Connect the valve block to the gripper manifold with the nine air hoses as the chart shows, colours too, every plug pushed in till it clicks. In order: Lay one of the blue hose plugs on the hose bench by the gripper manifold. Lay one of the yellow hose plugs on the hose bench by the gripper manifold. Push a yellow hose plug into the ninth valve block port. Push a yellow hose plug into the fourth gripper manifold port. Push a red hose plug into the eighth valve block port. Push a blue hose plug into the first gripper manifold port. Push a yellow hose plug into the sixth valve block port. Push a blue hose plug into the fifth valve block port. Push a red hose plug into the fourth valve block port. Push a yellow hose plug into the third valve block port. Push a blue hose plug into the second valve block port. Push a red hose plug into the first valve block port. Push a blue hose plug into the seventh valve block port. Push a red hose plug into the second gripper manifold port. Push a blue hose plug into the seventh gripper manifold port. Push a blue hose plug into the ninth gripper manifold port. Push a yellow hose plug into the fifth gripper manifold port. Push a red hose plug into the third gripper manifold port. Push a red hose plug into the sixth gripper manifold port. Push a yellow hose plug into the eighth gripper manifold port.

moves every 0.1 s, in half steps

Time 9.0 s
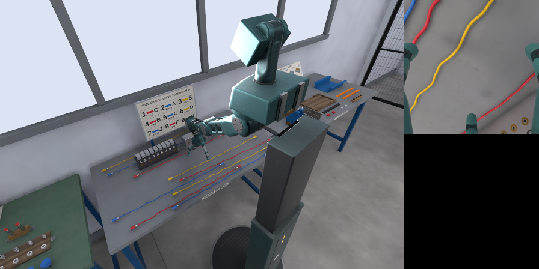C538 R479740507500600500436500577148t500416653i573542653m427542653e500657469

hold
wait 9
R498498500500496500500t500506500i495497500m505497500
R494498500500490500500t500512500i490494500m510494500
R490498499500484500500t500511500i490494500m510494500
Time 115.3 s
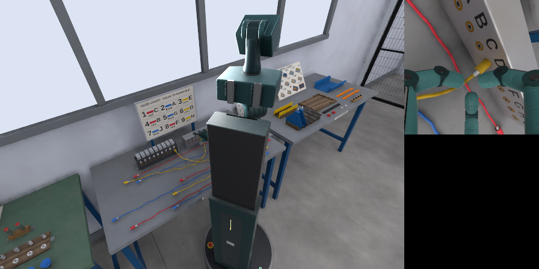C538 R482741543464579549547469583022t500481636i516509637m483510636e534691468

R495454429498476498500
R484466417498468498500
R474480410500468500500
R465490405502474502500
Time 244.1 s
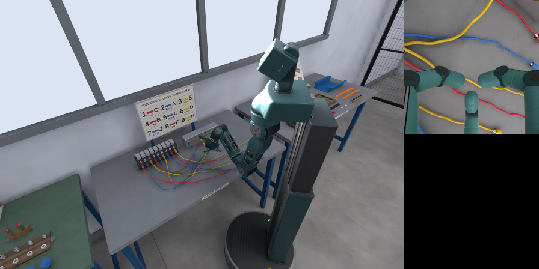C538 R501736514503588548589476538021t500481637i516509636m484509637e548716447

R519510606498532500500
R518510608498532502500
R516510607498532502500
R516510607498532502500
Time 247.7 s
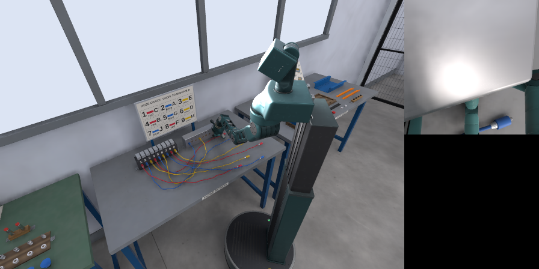C538 R520757573522590537598479495013t500488636i517510637m490506638e543693488

Rt500504500
Rt500504500
Rt500504500
Rt500504500
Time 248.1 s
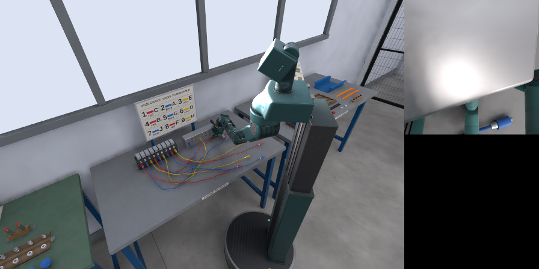C538 R520757573522590537598479495009t500494636i517510637m489506636e543693488

Rt500504500
Rt500505500
Rt500501499i497498499m503498499
Rt500503497i494496497m506496497
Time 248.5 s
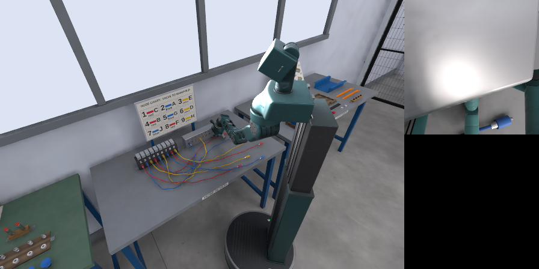C538 R520757573522590537598479495008t500496637i517510637m488507637e543693488

Rt500504496i492496496m508495495
Rt500503497i496498498m506497497
Rt500504497i498499499m507496496
R500502500m506496497
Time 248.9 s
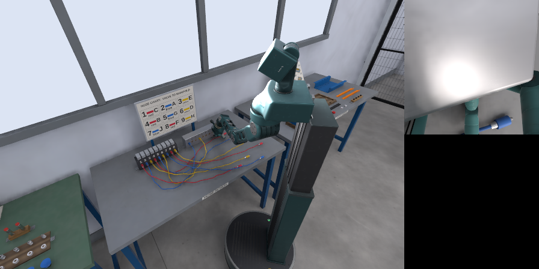C538 R520757573522590537598479495003t500496637i511506634m489507637e543693488

Ri500500501
Ri499500500
Ri499499499m507496496
Rt500505496i498499498m508495495
R500494500i498499498
R502486500
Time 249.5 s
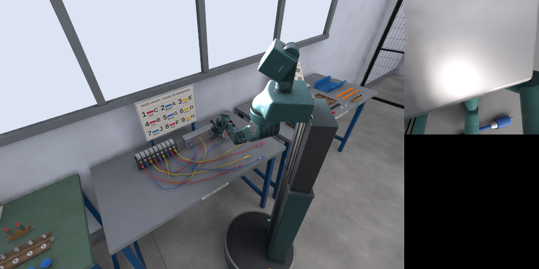C538 R520757573522590537598479495003t500496637i511506634m489507637e543693488

R502476498t500504497i500500501m507496496
R504468494
R509468489i499500500
R513476481
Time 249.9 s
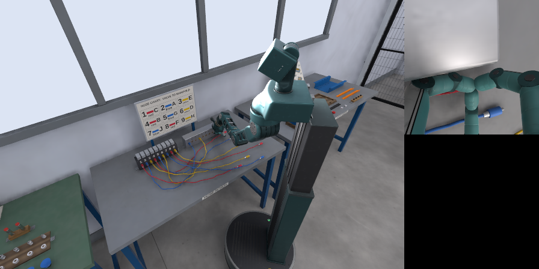C538 R521751572522590537598479495003t500496637i511506635m489507637e544695486

R518494473
R520514471
R516528479t500505496m508495495
R507530490
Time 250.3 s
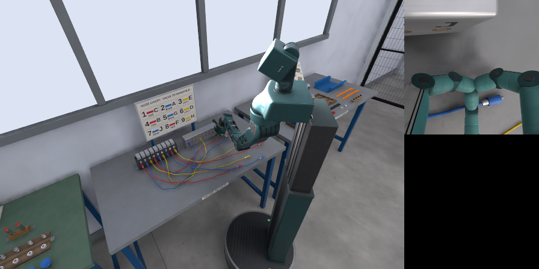C538 R525753567522590537598479495003t500496637i511506634m489507637e546700480

R502528496i498499498
R500520500
R500510500
R500502500i498499499
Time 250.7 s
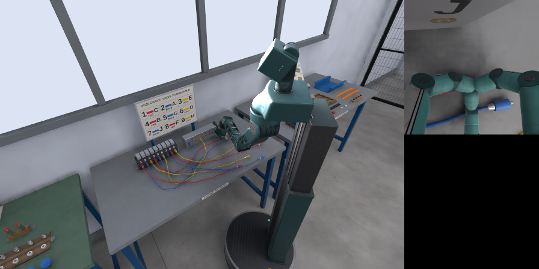C538 R525757566522590537598479495002t500496637i510506634m489507637e547701480

hold
Rt500506496m509495495
hold
Rt500504496i499499499m508496495
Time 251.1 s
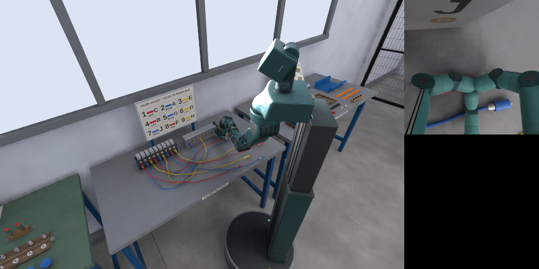C538 R525757566522590537598479495002t500497638i510506634m489506637e546701480

Rt500496498i502501501m503499497
Rt500488499i505503502m497502499
Rt500485500i506503503m495503500
Rt500487501m494504501
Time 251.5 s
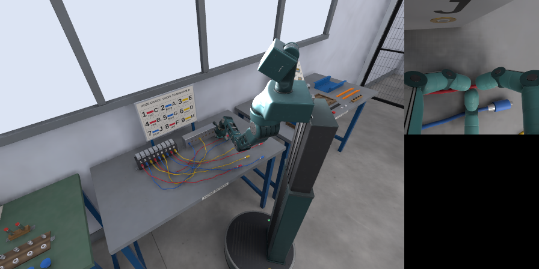C538 R525757566522590537598479495013t500486636i514508636m487507636e546701480

Rt500494500i502501501m495503501
Rt500498500m496502500
hold
hold
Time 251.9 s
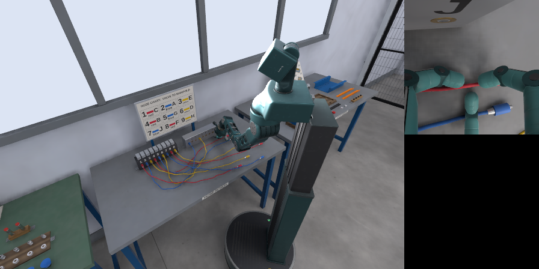C538 R525757566522590537598479495022t500481636i516509637m483510636e546701480

R500500500m499501501
R500498500t500501500
R500496500
R500490498502502500500m500500501
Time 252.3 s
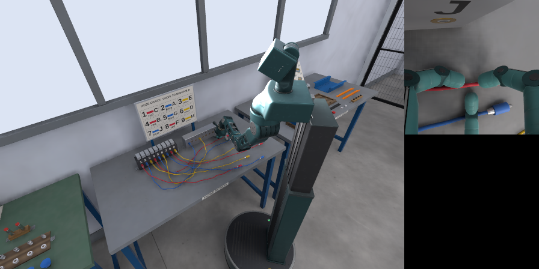C538 R525757566522590537598479495022t500481636i516509637m482510637e546701480

R498480496502506498500m501500500
R492478493504514496500m502499500
R489482491506520496500
R487486489508524495500
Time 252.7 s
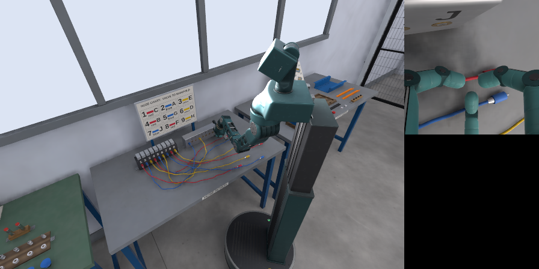C538 R524753565526589537597477487021t500482636i516509637m483510637e545702478

R485488489509528493500
R485492487509528493500
R487496489509526493500
R491496491507520492500
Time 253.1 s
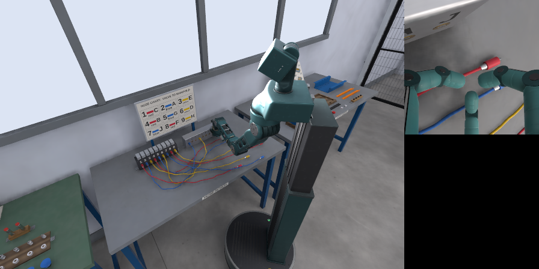C538 R521751562539585536590474464020t500482636i516509637m484510637e541703475

R492498493504514494500
R496498496502510498500
R498500498
hold
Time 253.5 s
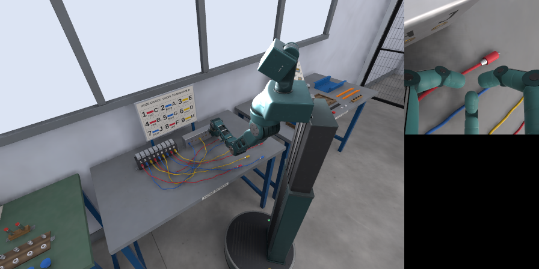C538 R520750561544583534586473457020t500482636i516509637m484509637e539703474

R500500500
hold
R504500502500502500500
R510502507500506500500
R515504511500508498500
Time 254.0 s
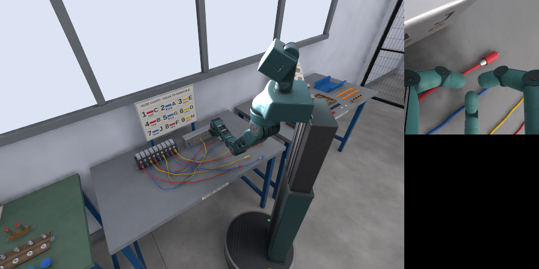C538 R521750562544583533585473455020t500482636i516509637m484510637e539702475

R517504513500510498500
R519506515500512500500
R523508516500514500500
R523510516500514500500
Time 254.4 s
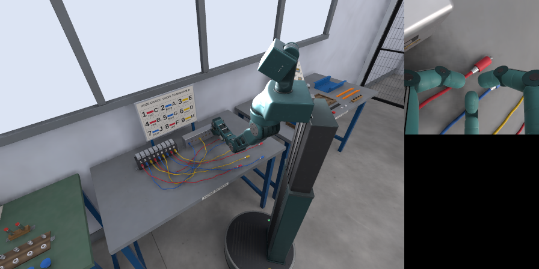C538 R525752565547583530581472449020t500482636i516509637m484509637e539700478

R521512516500512500500
R517514511500510500500
R513514509
R510514505500504500500
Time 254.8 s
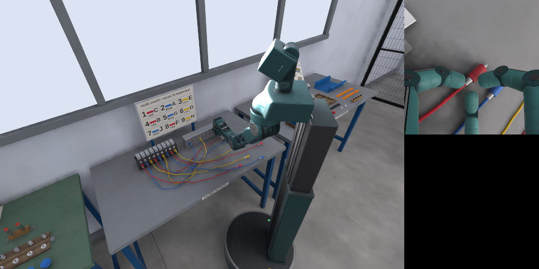C538 R530755568550583525576472442020t500482636i516509637m484509637e539698481

R506512504
R504508502
hold
hold
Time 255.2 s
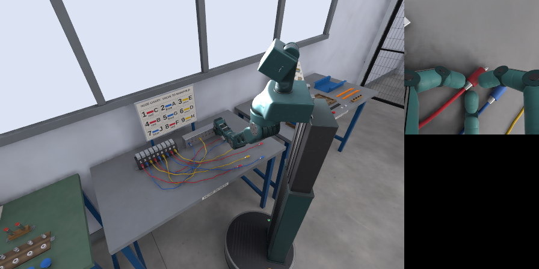C538 R531756568550583525576472441020t500482636i516509637m484509637e539697482

Rt500502500i497498500m503499500
R500506500t500505500i495497500m504497500
hold
Rt500504500i500500499m504497500
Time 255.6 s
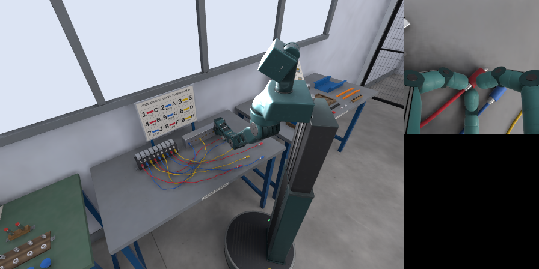C538 R531756568550583525576472441013t500486636i514508637m487507637e539697482

Rt500504500m505497500
Rt500504500
Rt500500499i498499499m502499498
Rt500501498i495497498m504498496
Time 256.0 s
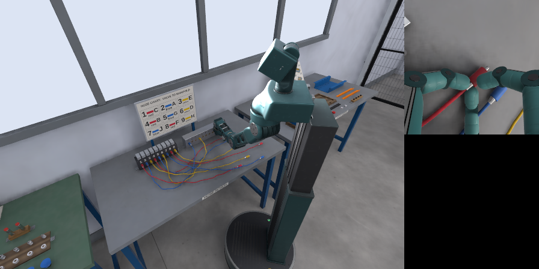C538 R531756568550583525576472441010t500488637i514508636m490506637e539697482

Rt500502497
hold
R500506500i497498499
Ri498499500
hold
Ri499499501
hold
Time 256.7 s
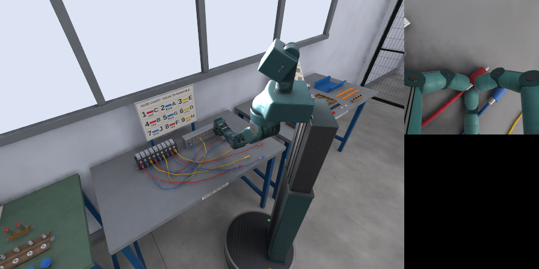C538 R531756568550583525576472441009t500488636i512507634m490506636e539697483

R500500498
R500492498
R500478500t500503498m505497496
R500468500i498499500
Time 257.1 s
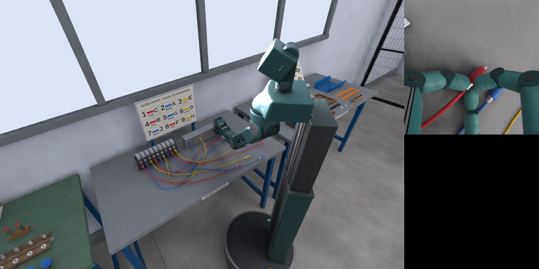C538 R531754568550583525576472441008t500488636i512507635m490506636e539697482

R500466500i499499500
R500470498
R500480500
Ri497498498m504497497
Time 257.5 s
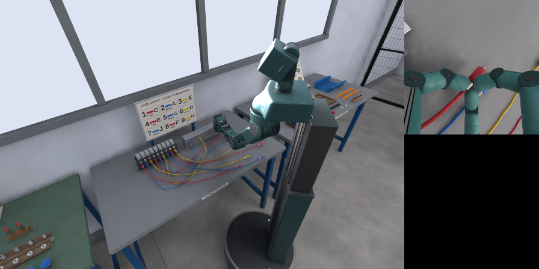C538 R531748568550583525576472441008t500488636i511506635m490506636e539698482

hold
hold
R492496493500494500500
R483492485502486498500
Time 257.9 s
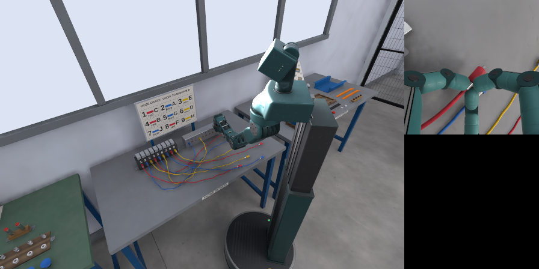C538 R530748568550583526577472442007t500488636i510506634m490506636e539698481

R475490478502478498500
R470488474500472498500
R462484471500468498500
R458484467502466498500
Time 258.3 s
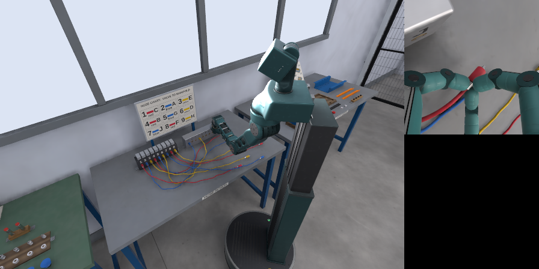C538 R523745563545582536586471459007t500488636i510506634m490506636e540703475

R458484467502464498500
R456484465502462496500m505497496
R456484465502462496500t500504498i498499499m506497496
R458486465502464498500
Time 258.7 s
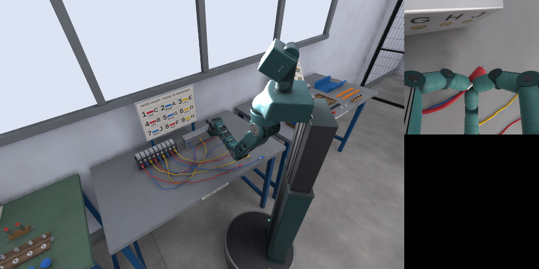C538 R513741556534580549594470484007t500488636i510506634m490506636e540707468

R458488467502464498500t500503498i499499500m505497497
R458490467502464498500t500503498
R458490467502464500500
R458492467502462500500
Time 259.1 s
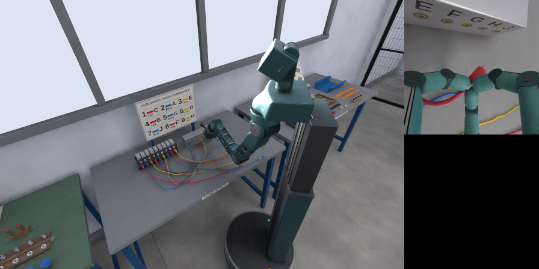C538 R504739548520579559595469510006t500488636i509505634m490506637e541710462

R458494469504462500500
R460496467504464498500
R458496467502464500500
R456498467502462500500
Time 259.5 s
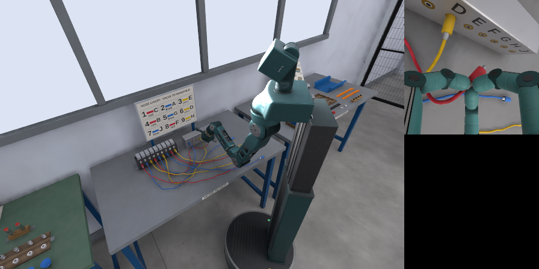C538 R494738541502577564588468535006t500488636i509505634m490506637e541711459

R458500469502462500500t500504498i498499499m506497496
R458502469504464500500t500505497i497498498m507496495
R458504469504464502500
R456508471502462502500
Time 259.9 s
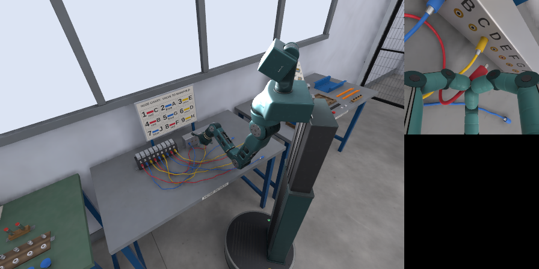C538 R484738535484575564575467557004t500489636i507504632m490505637e542712456

R453514481502462500500t500505497i499499500
R448520492502466500500m507496495
R451528509502474502500
R458532523502484502500
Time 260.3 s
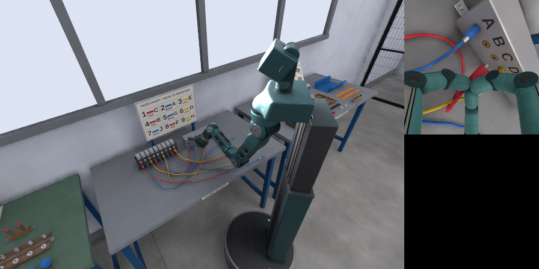C538 R473742533468573560559466573003t500489636i506504632m491505637e539710459

R470526524500492500500i500500501
R483516519500496500500i499500500
R493508510i500500501m506496496
Rt500504498m505497497
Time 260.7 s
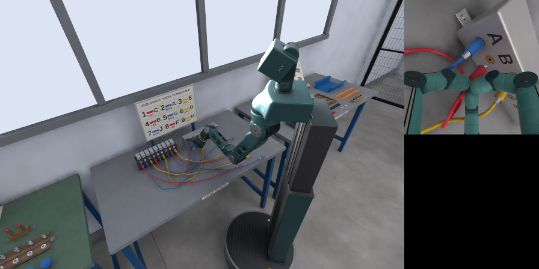C538 R469747537465573559556466576003t500489637i506504633m491505637e536708463

Ri501500501
hold
Rt500503498i502501501m504498497
R498500502498502500500
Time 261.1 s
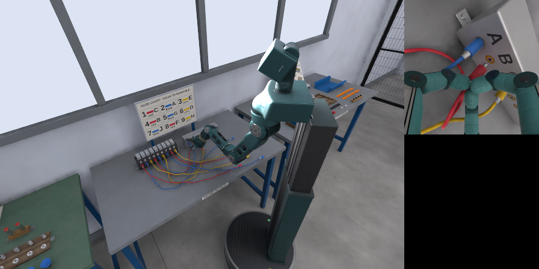C538 R469746537465573559556466576004t500488637i507504633m491505637e536708463

R496500504i501501501
R496500506498502500500
R496500506496504498500
R495500508t500504498m505497497
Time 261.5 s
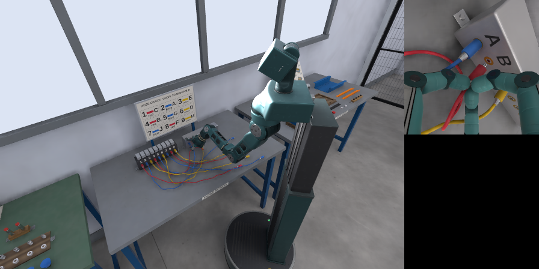C538 R468746538467575558557467575004t500488637i508505634m491505637e535707464

R493502508498502500500i499500500
R493500510498504500500t500505497m506497496
R493500512i498499499m507496495
R493500512t500506497i498499499
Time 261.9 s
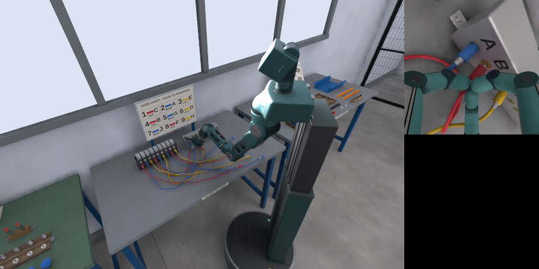C538 R467747539469576557558468575004t500489637i507504634m491505637e533705466

R493500512t500506496m508496494
Ri498499499
hold
hold
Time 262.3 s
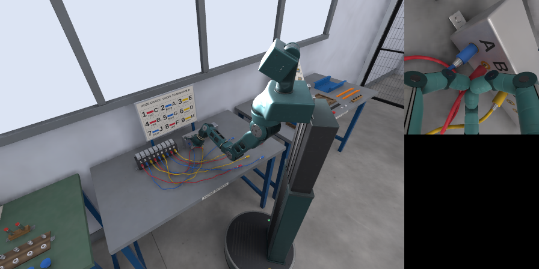C538 R467747540469576557558468575003t500489637i506503633m491505637e533705467

R491500513t500510493i494497495m513493490
R489500519t500515489i488493490m519489483
R486498523t500517487i486492487m521488480
R484498527
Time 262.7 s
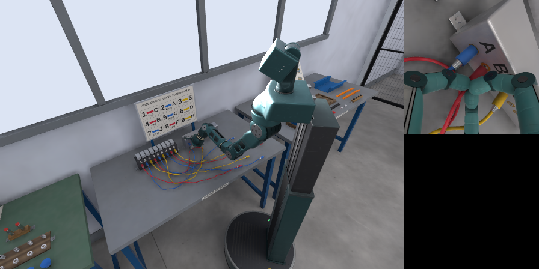C538 R466747540469577556558468575001t500489637i504503632m490506637e532704468

R482496531i487493488
R482494535i487493489
R482494535
hold
